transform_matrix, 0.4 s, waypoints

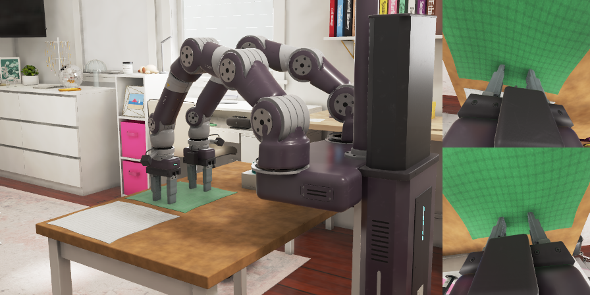R 525 -85 13, 0 0 -100, 100 -1 0, 49. L 529 80 13, 1 0 -100, -100 1 -1, 49. Base. Camera -534 1233 465, 58 -79 -19, -81 -59 -2
right matrix: 0.012 1.000 -0.004 0.525 1.000 -0.012 0.003 -0.085 0.003 -0.004 -1.000 0.013; gripper: 0.049
left matrix: -0.007 -1.000 0.005 0.529 -1.000 0.007 -0.003 0.080 0.003 -0.005 -1.000 0.013; gripper: 0.049
base: 0.000 0.000 0.000

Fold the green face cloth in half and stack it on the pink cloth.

right matrix: 0.012 1.000 -0.006 0.524 1.000 -0.012 0.001 -0.085 0.001 -0.006 -1.000 0.012; gripper: 0.043
left matrix: -0.007 -1.000 0.009 0.529 -1.000 0.007 -0.001 0.080 0.001 -0.009 -1.000 0.012; gripper: 0.043
